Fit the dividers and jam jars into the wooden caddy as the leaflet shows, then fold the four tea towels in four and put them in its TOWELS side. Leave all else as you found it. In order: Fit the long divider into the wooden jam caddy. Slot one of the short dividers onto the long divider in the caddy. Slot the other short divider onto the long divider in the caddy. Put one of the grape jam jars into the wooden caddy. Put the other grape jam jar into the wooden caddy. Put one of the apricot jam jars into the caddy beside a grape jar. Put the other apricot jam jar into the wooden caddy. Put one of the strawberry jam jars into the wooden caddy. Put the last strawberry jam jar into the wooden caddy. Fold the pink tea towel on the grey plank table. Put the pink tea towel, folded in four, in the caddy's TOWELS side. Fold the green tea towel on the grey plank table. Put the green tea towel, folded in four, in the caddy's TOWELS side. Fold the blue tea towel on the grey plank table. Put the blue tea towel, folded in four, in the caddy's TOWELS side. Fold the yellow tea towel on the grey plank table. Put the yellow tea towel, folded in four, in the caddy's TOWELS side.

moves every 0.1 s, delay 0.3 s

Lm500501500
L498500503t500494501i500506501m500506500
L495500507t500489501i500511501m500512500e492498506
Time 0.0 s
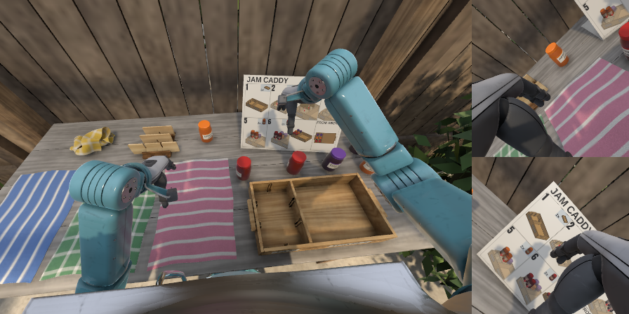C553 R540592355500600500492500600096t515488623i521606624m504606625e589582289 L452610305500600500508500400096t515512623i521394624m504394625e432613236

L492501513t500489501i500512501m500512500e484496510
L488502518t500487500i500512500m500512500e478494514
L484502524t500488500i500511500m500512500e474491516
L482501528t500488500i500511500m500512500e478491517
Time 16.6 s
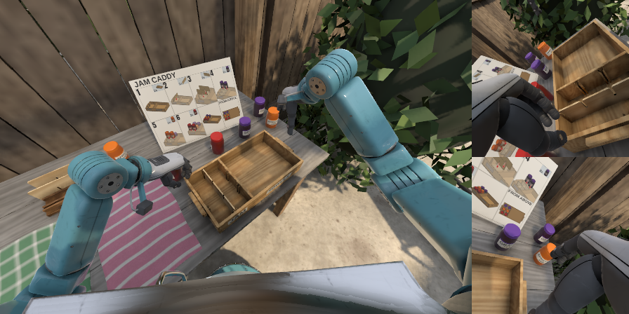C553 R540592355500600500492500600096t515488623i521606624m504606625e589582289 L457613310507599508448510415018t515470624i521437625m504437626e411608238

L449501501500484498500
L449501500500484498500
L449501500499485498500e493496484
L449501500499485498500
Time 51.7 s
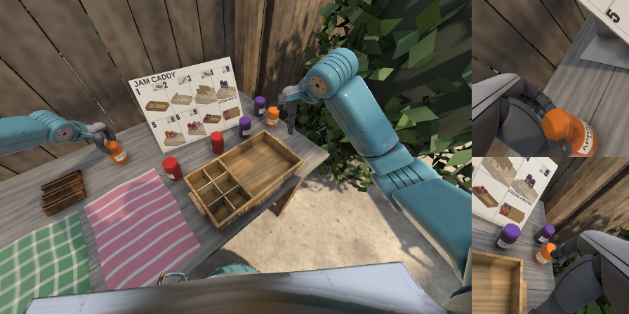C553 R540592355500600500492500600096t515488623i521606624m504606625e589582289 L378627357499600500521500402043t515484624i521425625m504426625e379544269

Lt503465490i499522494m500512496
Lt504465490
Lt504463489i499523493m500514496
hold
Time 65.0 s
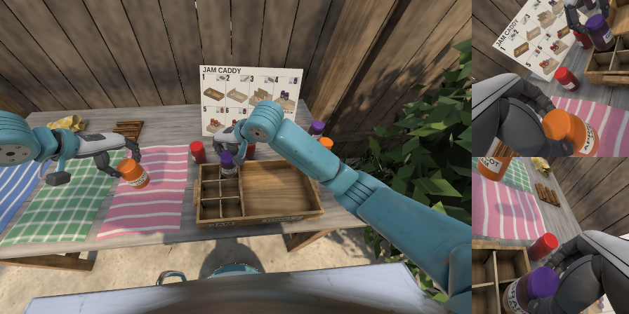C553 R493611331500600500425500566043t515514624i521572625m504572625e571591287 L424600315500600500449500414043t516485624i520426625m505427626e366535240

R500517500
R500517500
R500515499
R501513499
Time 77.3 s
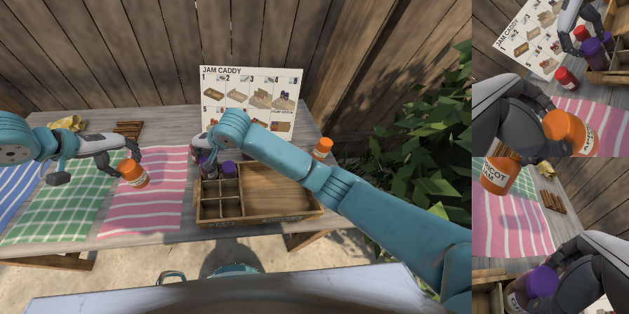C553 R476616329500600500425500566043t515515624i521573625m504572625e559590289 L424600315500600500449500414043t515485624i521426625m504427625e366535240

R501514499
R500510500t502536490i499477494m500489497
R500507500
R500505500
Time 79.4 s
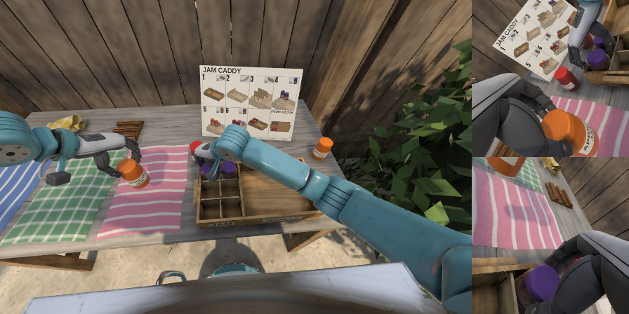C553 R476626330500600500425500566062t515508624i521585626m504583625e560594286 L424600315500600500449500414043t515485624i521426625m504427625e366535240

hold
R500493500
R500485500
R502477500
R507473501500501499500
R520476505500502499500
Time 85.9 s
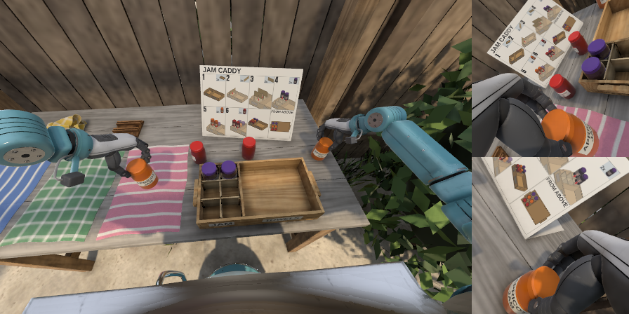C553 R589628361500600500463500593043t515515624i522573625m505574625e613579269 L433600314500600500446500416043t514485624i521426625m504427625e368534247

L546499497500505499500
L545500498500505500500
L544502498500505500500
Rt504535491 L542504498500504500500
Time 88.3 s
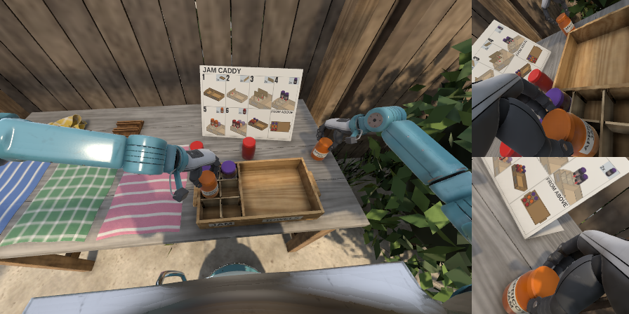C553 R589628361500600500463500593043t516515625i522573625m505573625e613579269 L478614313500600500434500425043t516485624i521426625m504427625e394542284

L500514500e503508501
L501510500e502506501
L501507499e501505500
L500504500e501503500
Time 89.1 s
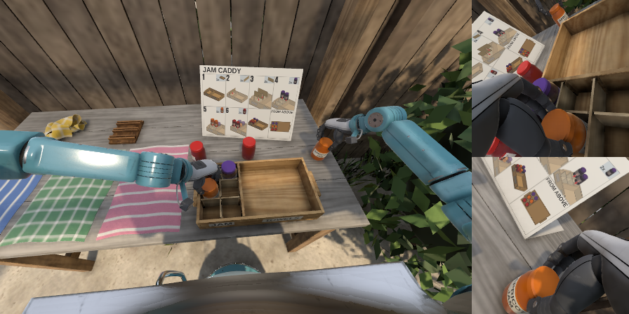C553 R589628361500600500463500593043t516515625i522573625m505573625e613579269 L478625313500600500434500425043t515485625i521426625m504427625e395549284

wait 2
L500500500t501481497i499512497m501507498
Lt500501500i500501500m500501500
Li500499500m500499500
Lt500501500i500498500m500498500
Lt500501500i500498500m500497500
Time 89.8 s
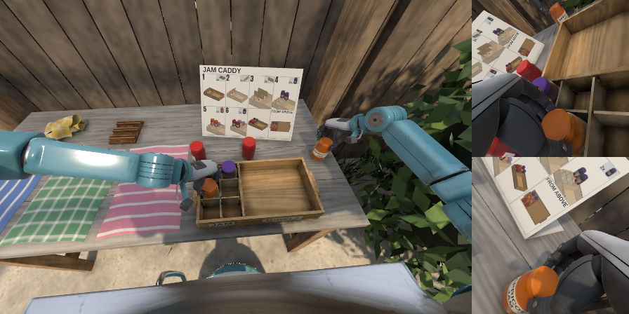C553 R589628361500600500463500593043t516515625i522573625m505573625e613579269 L478626313500600500434500425043t515485625i521426625m504427625e395549284

Lt500502500i500497500m500497500
Lt500506499i500492500m500492500
Lt500505500i500491500m500492500
Lt500502500i500494500
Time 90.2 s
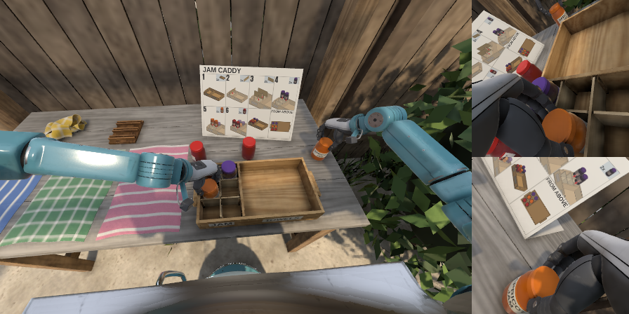C553 R589628361500600500463500593043t516515625i522573625m505573625e613579269 L478626313500600500434500425048t515488625i521424625m504425626e395549284

hold
Rt502536490m500488497 Lt500498500
hold
hold
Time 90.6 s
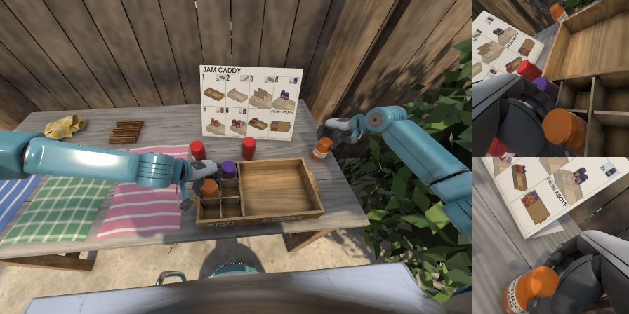C553 R589628361500600500463500593043t516515625i522573625m505573625e613579269 L478626313500600500434500425062t515493624i521416625m504416626e395549284

L500493500
L500486500
L499478503
L498474507500501500500
L493479519500503500500e498475500
L489488531500506500500
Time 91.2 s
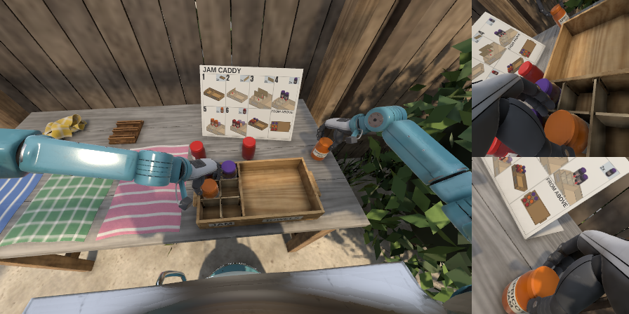C553 R589627361500600500463500593043t516515625i522573625m504573625e613579269 L478623313500600500434500425060t515491624i521416625m504416626e395548284

L485494540500507500500
L483498544500508500500
L483499545500508500500
L483498546501507500500e509497506
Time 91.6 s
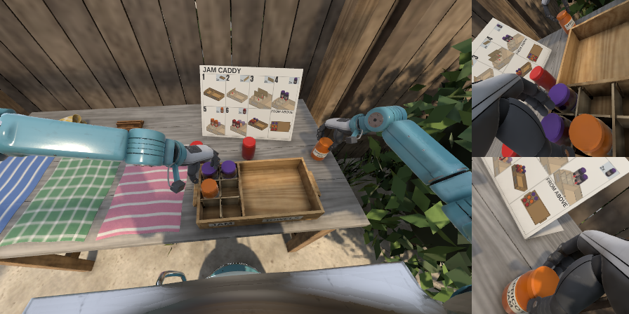C553 R589627361500600500463500593043t516515625i522573625m504573625e613579269 L475615320500600500431500428060t515491624i521416625m504416626e394539284

L483498546501507500500e506514505
L483502543500508500500e507525506
L485508537500507500500e510528507
L489515530500506500500e513527506
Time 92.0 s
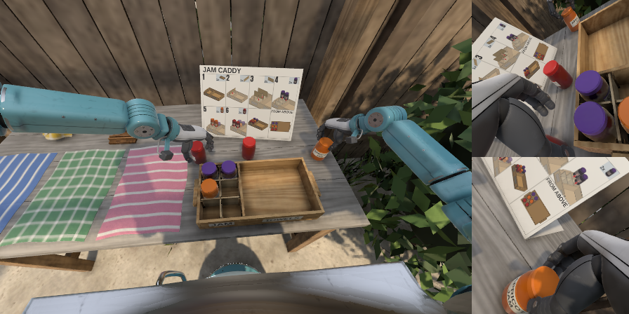C553 R589628361500600500463500593043t516515625i522573625m504573625e613579269 L468614339500600500423500436060t515491624i521416625m504416626e397533287

L494524517
Rt501536490i497476493m501488496 L497528507
L499525501
L500518501
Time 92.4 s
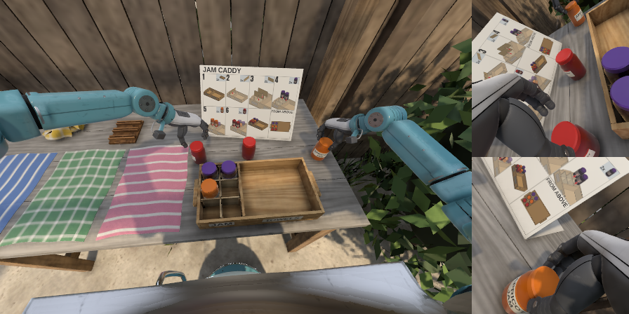C553 R589628361500600500463500593043t516515625i522573625m504573625e613579269 L463617354500600499417500444060t515491624i521416625m504416626e402544289

L501509500
L500503500
hold
hold
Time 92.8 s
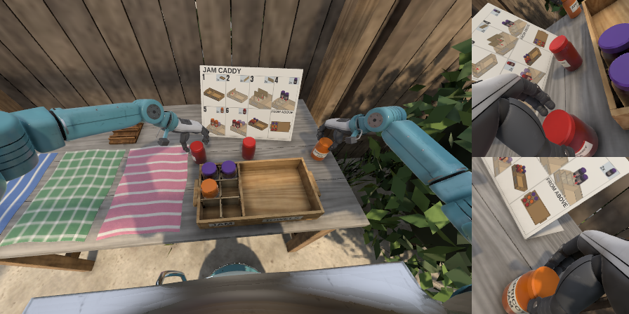C553 R589628361500600500463500593044t516515625i520573625m504573625e613579269 L462627356500600499417500444060t515491624i521416625m504416626e405552290

Rt500529493i500481495m501490497
Rt499526494i500483496m501491497 Lt500495500i500505500m500505500
hold
Lt500495500i500505500m500505500
Lt500496500i500505500m500506500
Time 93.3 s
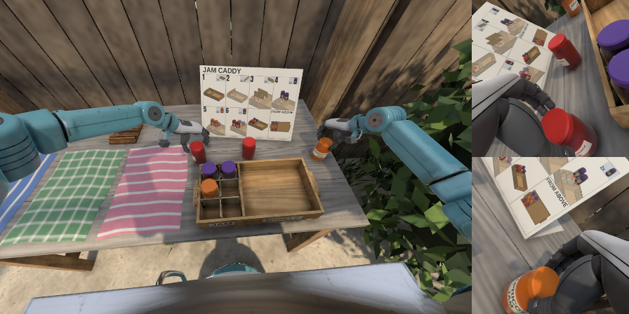C553 R589628361500600500463500593044t516515625i520573625m504573625e613579269 L462628356500600500417500444060t515491624i521416625m504416626e405552290

Lt500496500i500505500m500506500
Lt500496500i500505500m500506500
Lt500495500m500502499
Rt502526495 Lt501482497i499510498m500506498
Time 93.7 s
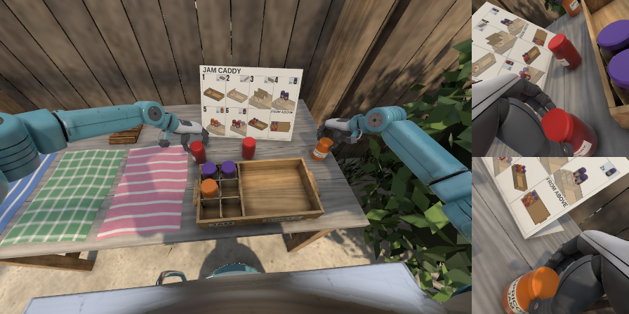C553 R589628361500600500463500593044t514514624i521573625m505574625e613579269 L462628356500600500417500444049t515486624i521421625m504422626e405552290

Lt502469493i499518496m500510497
Lt503466490i499521494m500512496
Lt503465490i499523494m500514496
Lm501515496
Rt503530493i499481495m500490497
Rt504533492i499479495m500488497 Lm501514496
Rt504536490i499477493m500487496 Lt502469491i500521495m500513496
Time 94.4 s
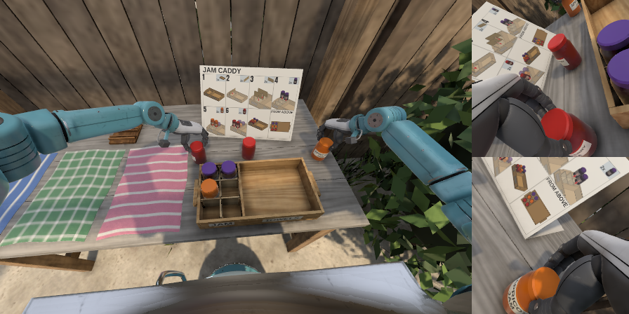C553 R589628361500600500463500593044t514514624i521573625m505574625e613579269 L462628356500600500417500444043t515483624i521425625m504425625e405552290

R500499500 Lt501475494i500516497m500510497
R500493501
R500486501
R500475501
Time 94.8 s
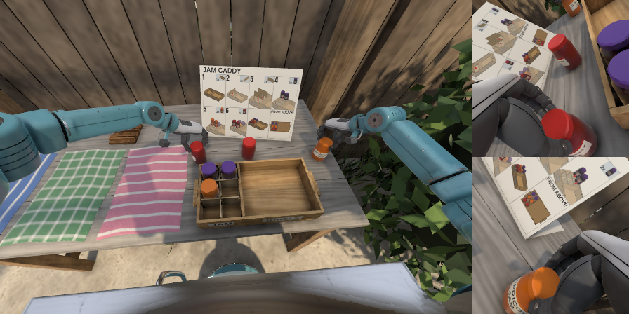C553 R589628361500600500463500593044t514514624i520573626m504573625e613579269 L462628356500600500417500444043t515483624i521425625m504425625e405552290

R499467499
R493462495500499500500
R486463490500498500500
R478466486500497500500 Lt501472493i499519496m501512497
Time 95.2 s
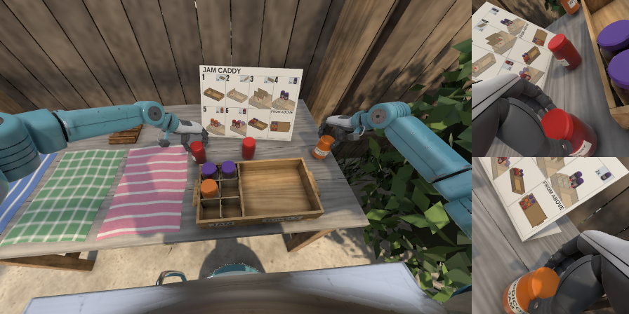C553 R589623361500600500463500593044t514514624i520573625m504573625e614577269 L462628356500600500417500444043t515483624i521425625m504425626e405552290

R472471482499495500500 Lt501469491i499521495m501513496
R467477480499495500500 Lt502466490i499523494m501514496
R464483479500495500500 Lt501472493i499518496m500512497
R462489480500494501500 Lt501475494i499516496m500511497
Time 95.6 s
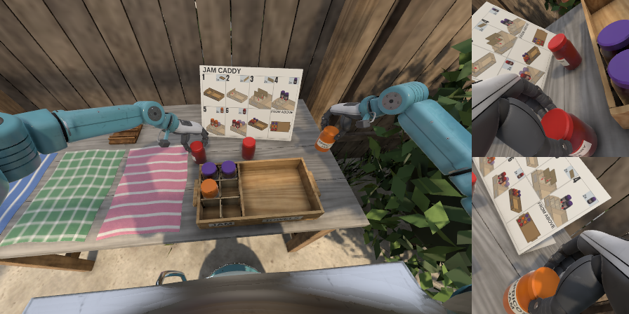C553 R584608358500600500461500592044t514514624i520573625m504573625e617573269 L462628356500600500417500444043t515483624i521425625m504425626e404552290

R460494480500494501500
R458497480499494500500
R458498480499494500500
R459497481500494500500
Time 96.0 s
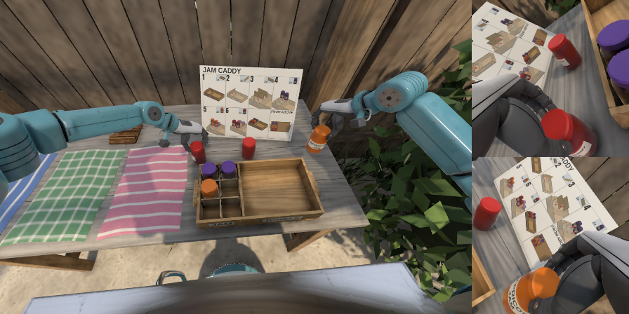C553 R570601349500600500454500589044t514514624i520573625m504573625e617572269 L462628356500600500417500444043t515483624i521425625m504425626e405552290

R459497480500494500500 Lt502473493
R459497480500494501500 Lt502470492i499519496m501512497
R458497480500493501500 Lt502467491i499521495m501513497
R458497480500493500500 Lt503465490i499522494m501514496
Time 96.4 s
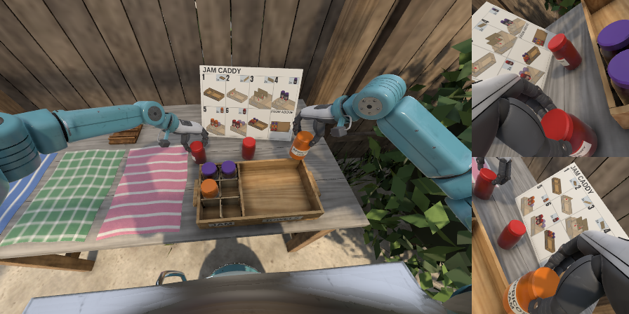C553 R552600341500600500447500585044t514514624i520573625m504573625e613576272 L462628356500600500417500444043t515484624i521425625m504425625e405552290

R458497480500494500500
R459497480499494500500 Lt502472493i499517496m500511497
R459497480499494500500 Lt502475494i499515497m500510497
R459497480500494501500
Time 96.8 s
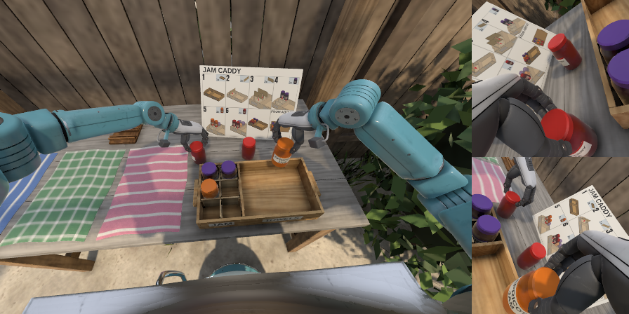C553 R535599333500600500439500579044t514514624i520573625m504573625e605580277 L462628356500600500417500444043t515483624i521426625m504425626e405552290

R459497480500494501500
R458498480500494500500
R458498481500494500500
R461501482500495500500
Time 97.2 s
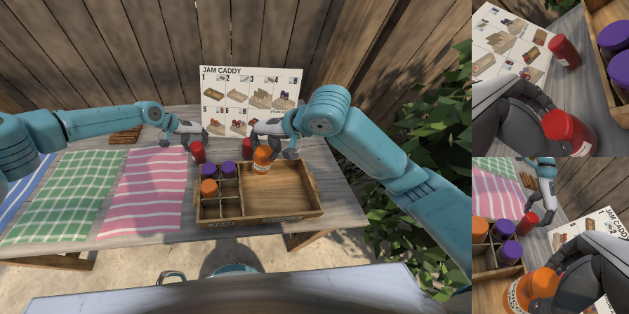C553 R518599325500600500433500574044t514514624i520573625m504573625e594584284 L462628356500600500417500444043t515484624i521425625m504425626e405552290

R465505484500496500500
R477514489500497500500 Lt502471493i499518496m500511497
R489521494 Lt501474494i499515496m500510497
R497521498
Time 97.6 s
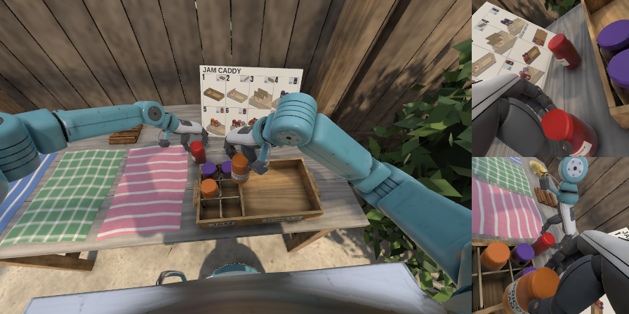C553 R501598317500600500427500568044t514514624i520573625m504573625e581586289 L462628356500600500417500444043t515484624i521425625m504425626e405552290

R500515500
R500510500 Lt502473493i499516496
R500508500 Lt502469492i499519496m501512497
R500507500 Lt502466490i499521495m501513496
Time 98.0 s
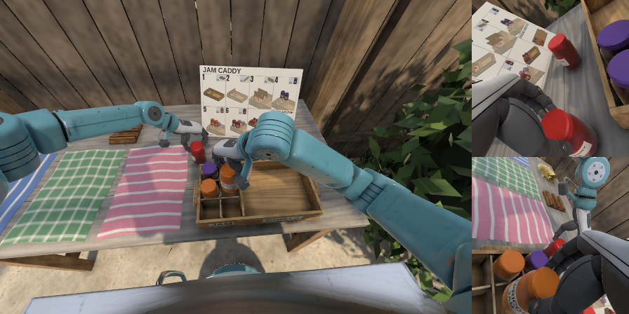C553 R494606314500600500425500566044t514514624i520573625m504573625e577590287 L462628356500600500417500444043t515484624i521425625m504425626e405552290

R500507500 Lt503465490i499522495
R500508500
R500510500
R500514500e505503496 Lt502472493i499517496m500511497
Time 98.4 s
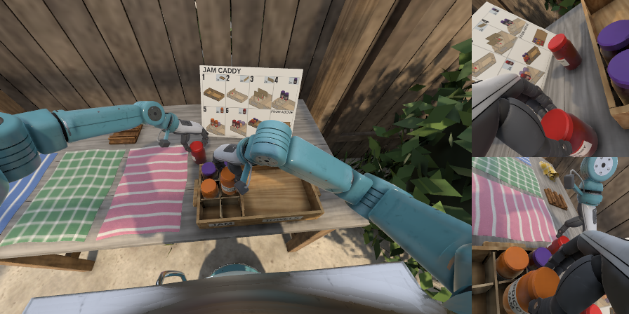C553 R494610314500600500425500566044t514514624i520573625m504573625e578591285 L462628356500600500417500444043t515483624i521425625m504425626e405552290

R500516500e505503495 Lt501475494i499515496m500510497
R500517500e504504494
R500516500
R500516499
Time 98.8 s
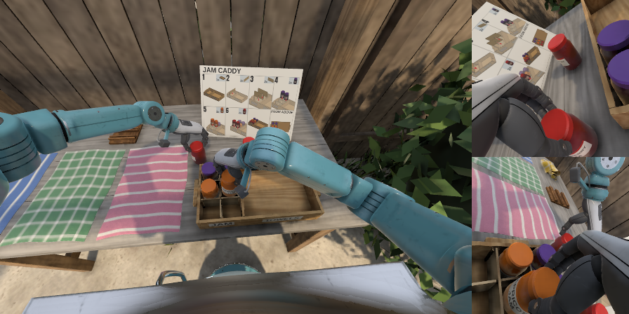C553 R494615314500600500425500566044t514514624i520573625m504573625e579593283 L462628356500600500417500444043t515484624i521426625m504425626e405552290

R500514500 Lt502473494i499516497
R500510500 Lt502469492i499519496m501512497
R500507500 Lt502466491i499521495
R500504500 Lt502465490i500522494m501513496
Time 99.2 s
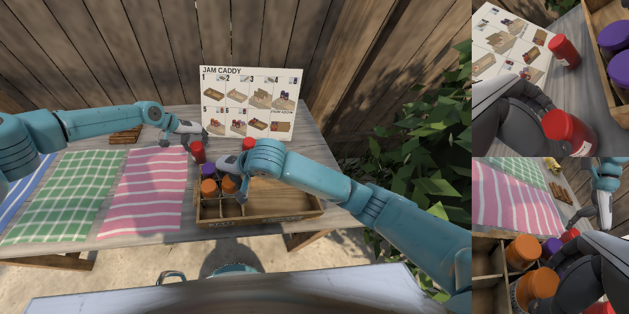C553 R494622314500600500425500566044t514514624i520573625m504573625e580595280 L462628356500600500417500444043t515484624i521425625m504425626e405552290

R500503500 Lt501472493i500517496m501511497
Lt501475494i499515496m501510497
Lm500510497
Li499515497
